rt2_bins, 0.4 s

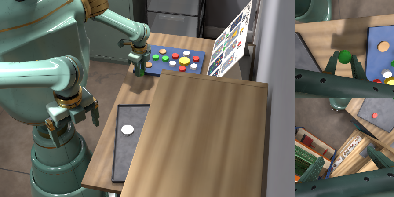R 481 -93 478, 0 0 -100, 0 100 0, 110. L 19 444 90, 1 -1 -100, -35 93 -1, 32. Base. Camera 1225 -389 1348, -58 42 -70, 61 80 -3

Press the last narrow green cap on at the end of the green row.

0 128 128 128 128 128 128 0 76 180 128 129 127 128 204 128 128 128
